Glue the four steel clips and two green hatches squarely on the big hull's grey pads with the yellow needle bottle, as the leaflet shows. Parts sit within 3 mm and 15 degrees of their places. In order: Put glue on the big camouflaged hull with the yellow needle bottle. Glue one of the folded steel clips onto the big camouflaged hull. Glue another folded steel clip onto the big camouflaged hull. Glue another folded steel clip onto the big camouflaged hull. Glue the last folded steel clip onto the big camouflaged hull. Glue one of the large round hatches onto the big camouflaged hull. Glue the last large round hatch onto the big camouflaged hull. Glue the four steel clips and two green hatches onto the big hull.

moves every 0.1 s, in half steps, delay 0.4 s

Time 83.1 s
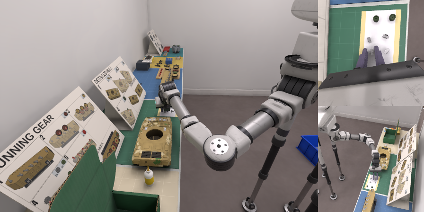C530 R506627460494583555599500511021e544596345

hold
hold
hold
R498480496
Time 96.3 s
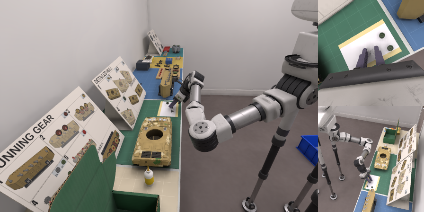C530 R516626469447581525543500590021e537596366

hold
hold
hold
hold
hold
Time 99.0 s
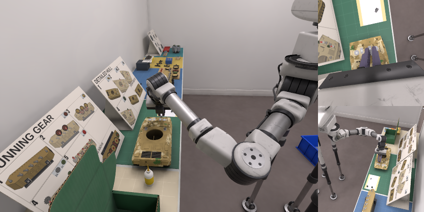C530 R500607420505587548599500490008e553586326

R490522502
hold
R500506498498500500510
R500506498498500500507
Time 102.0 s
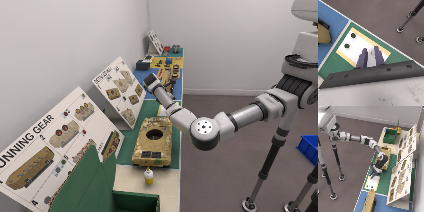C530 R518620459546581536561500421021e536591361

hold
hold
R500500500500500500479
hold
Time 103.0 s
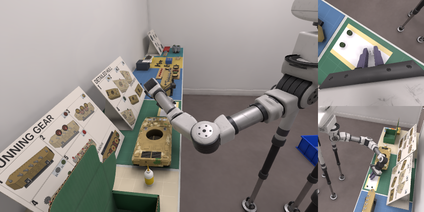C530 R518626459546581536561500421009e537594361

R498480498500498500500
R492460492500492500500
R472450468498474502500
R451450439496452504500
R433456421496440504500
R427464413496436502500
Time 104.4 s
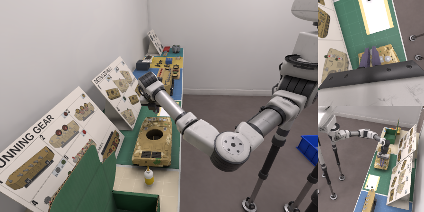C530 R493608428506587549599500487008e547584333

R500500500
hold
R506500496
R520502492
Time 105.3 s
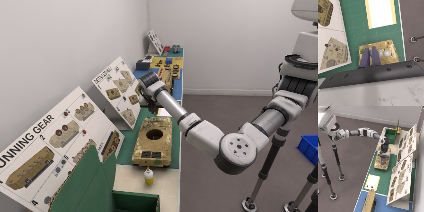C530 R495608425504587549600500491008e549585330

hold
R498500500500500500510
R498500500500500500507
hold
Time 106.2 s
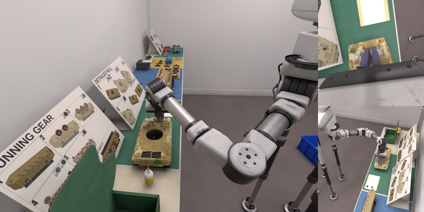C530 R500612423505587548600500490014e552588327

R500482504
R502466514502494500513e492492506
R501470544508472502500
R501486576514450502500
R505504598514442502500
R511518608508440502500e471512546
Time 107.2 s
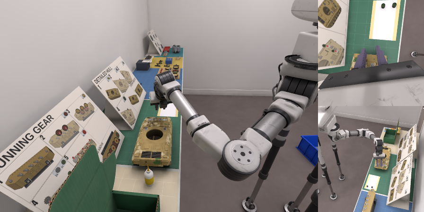C530 R500608441484583553596501527028e548589334

R525526598502434500500
R527522590502434500500
R523518568500446502500
R515510544500462502500
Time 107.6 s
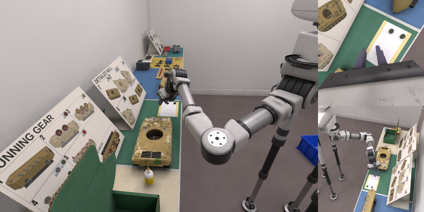C530 R504615464463583542575501566028e537590356

R508504520502480500500
hold
hold
hold
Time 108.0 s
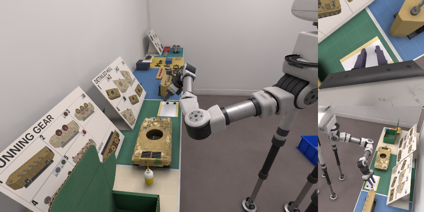C530 R509619481448582523541500591028e533590381

R500516500498500502500
R500532500
R500534500
R500526498
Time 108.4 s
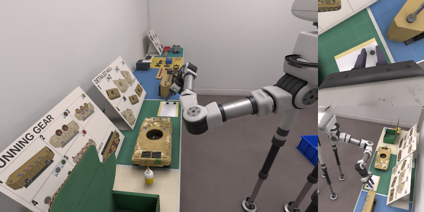C530 R510619483447582521536499593028e533590382

R500514500
hold
hold
R500500500500500500472
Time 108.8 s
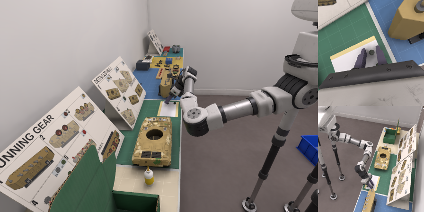C530 R510626483446582520535501593028e534593382

hold
hold
hold
hold
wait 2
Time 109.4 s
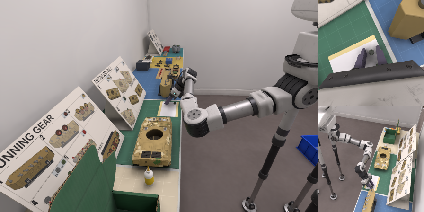C530 R510626483446582520535501593023e534593382

hold
R500482498
R500464490500504502500
R496462460496516508500
R493468428494528512500
R495474404492530508500
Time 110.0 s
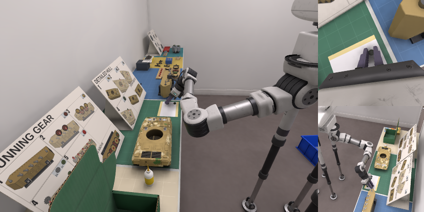C530 R510626483446582520535501593016e534593382

R497474392492526504500
R499472388492518500500
R501470386490506498500
R503466388492486496500
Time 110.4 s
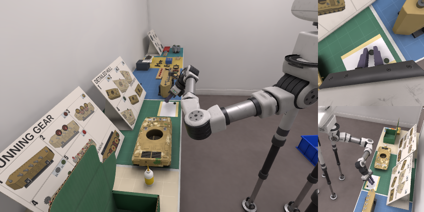C530 R509618471444579526548506587016e534589364

R505464396494470494500
R505472420494464494500
R505480446496468496500e500472488
R502490474498480498500e496474496
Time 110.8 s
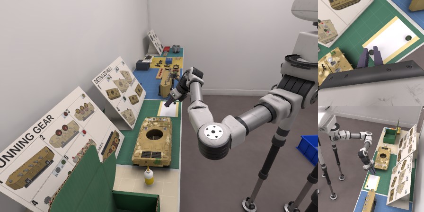C530 R509612447446581525556511582016e542585342

R500496492
hold
hold
R488502482
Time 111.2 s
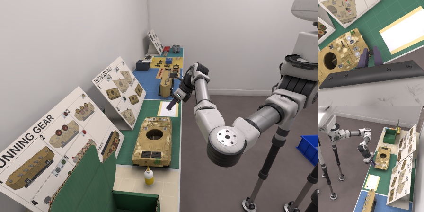C530 R510606431445583511537512592016e543580337

R474506464500498498500
R465516452
R465524452
R478528468
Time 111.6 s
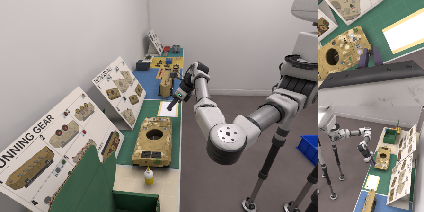C530 R510606431445583510535513593016e544580336

R492526486
R498516496
R500504500500500500510
R502502500500500500507
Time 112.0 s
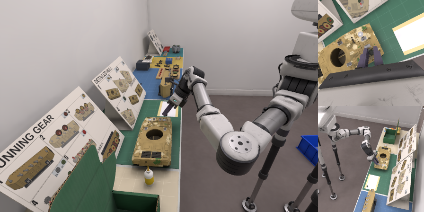C530 R503610421446584509534512593016e550582328

hold
R500502502500500500500
hold
R500502502
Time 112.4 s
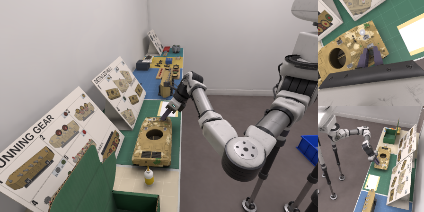C530 R503613420446583510534512593017e551584327

hold
hold
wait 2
R500484504
R504470514500502500506
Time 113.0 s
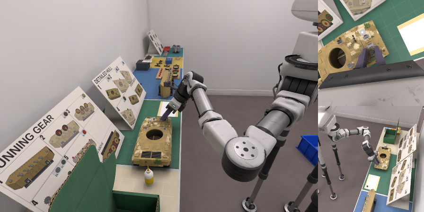C530 R503613420445583510534512593023e551584327

R514478540504506500500
R523496568508510500500
R529510592506512500500
R531518606504514502500
R533522610504516502500
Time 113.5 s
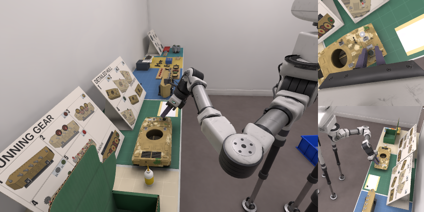C530 R504609424446583512536511593023e548582330

R533524610504516502500
R533524610504514500500
R533522610506512500500
R531522606508512498500
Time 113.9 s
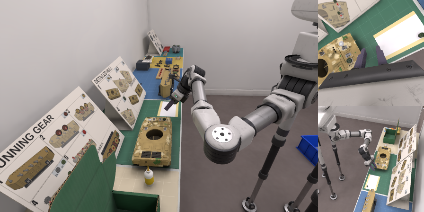C530 R511612446447582520545507589029e540583345

R529520598508510498500
R523516576506508498500
R515510550506506498500
R508504524
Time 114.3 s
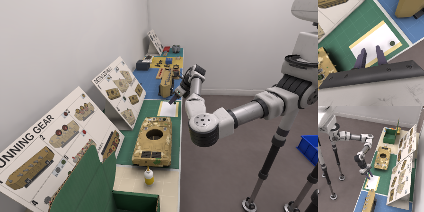C530 R518617470449581529554504584029e534586365

hold
hold
hold
R498516500
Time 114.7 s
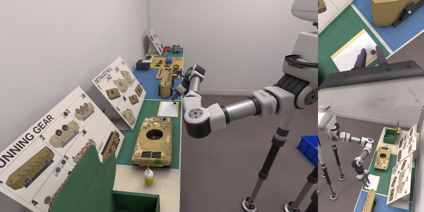C530 R521620482452581534557500582029e533588375

R498530498
R500532498
R502526500
R500514500
hold
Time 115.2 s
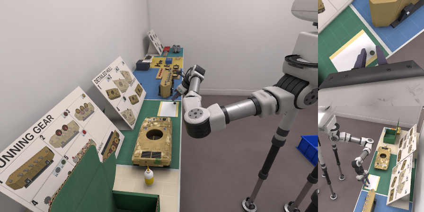C530 R521621482452581534557500582029e533588374

hold
R500500500500500498472
hold
hold
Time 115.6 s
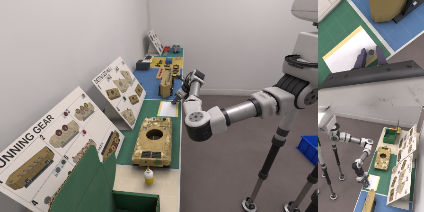C530 R521626482452581534557500582029e534591373

hold
hold
hold
hold
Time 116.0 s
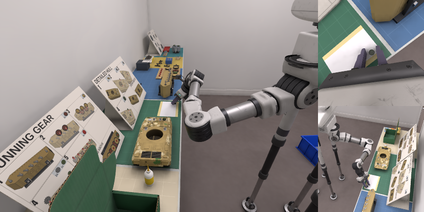C530 R521626482452581534557499582029e534591373

hold
R500480498
R496460490498498500500
R478452460496494500500
R459454427494488502500
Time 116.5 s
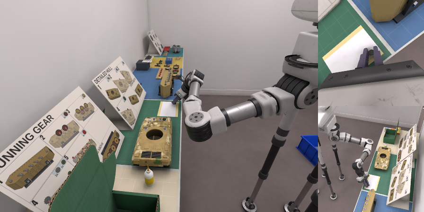C530 R521626482452581534557499582016e534591373

R447462405492484502500
R441470393490482502500
R437474391490480504500
R437474391490482504500
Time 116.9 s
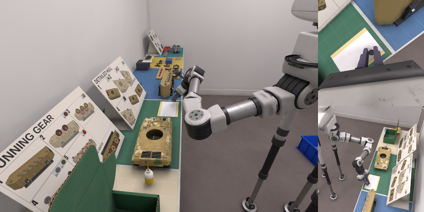C530 R519619478452582532556501583016e533588371

R439476395492484502500
R443480401494486500500e527492436
R455484423496490500500
R471490450
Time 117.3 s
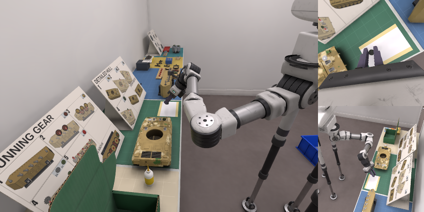C530 R507612456446582520544507589016e535582355

R484494476
R494498492500498500500
hold
hold
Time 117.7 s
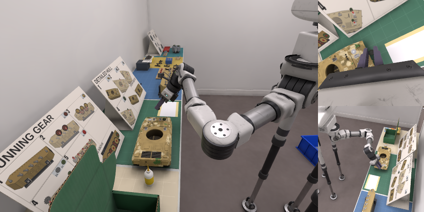C530 R494607434444583511535512593016e542580340

R488504486
R474508468
R467514456
R469520454
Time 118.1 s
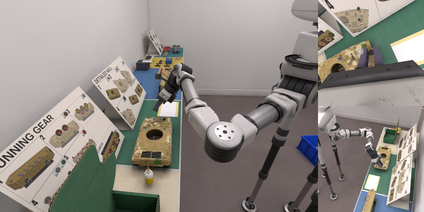C530 R493607432444583510534512593016e542579339

R478524470500500502500
R492524488
hold
R500504500500500500510
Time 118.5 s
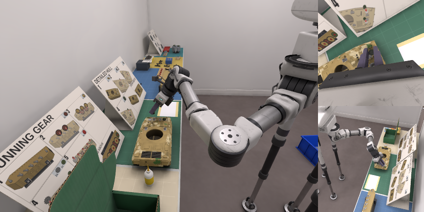C530 R487609425445583510534512593016e546581333

R500502500500500500507
hold
hold
hold
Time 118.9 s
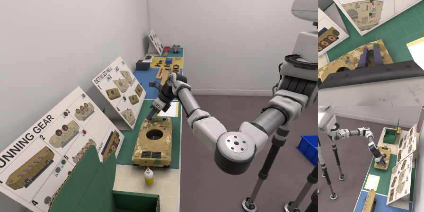C530 R485613422444582510534512593016e547583332

hold
hold
hold
R502476500
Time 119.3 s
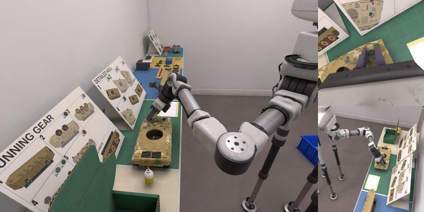C530 R485613422444582510534512593023e547583332

R504450494
R508430466
R515424434500500500540
R523436404500500500540
R527454386500500498540
R527468380500500498540
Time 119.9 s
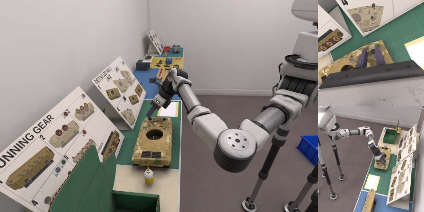C530 R486604419444582510534512593023e548578330

R527476386500500500540e585514435
R523484410500500500540
R515490438500500500540
R506494468500500500533
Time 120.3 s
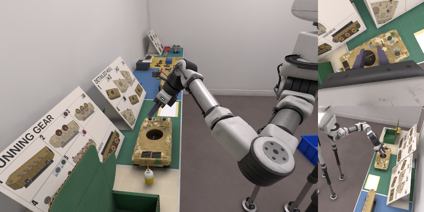C530 R492592396444582510534512593049e563576314

hold
hold
hold
hold
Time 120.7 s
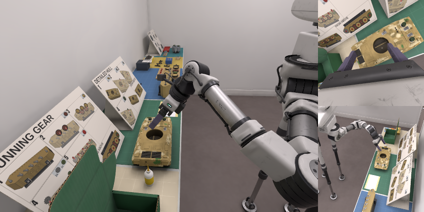C530 R496590381444582511534511593106e575578306

hold
hold
hold
hold
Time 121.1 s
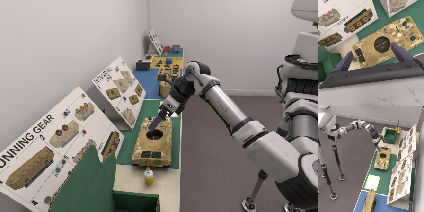C530 R495590381444582510534512593110e575578306

hold
hold
hold
hold
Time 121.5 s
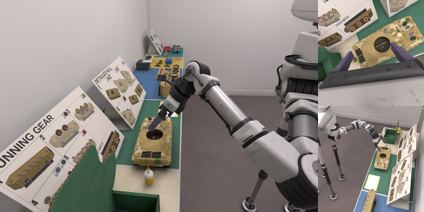C530 R495590381444582510534512593110e575578306

hold
hold
hold
hold
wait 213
done
